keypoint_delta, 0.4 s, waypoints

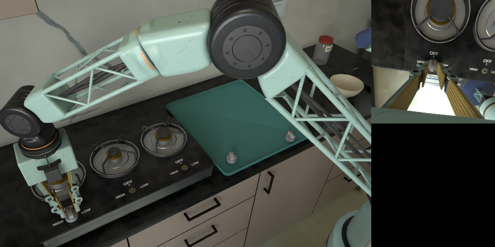R -337 749 524, 0 100 0, 87 0 50, 28. Camera 1737, 0 65 76, 100 1 0

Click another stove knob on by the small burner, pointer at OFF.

R565472541494500498510500498
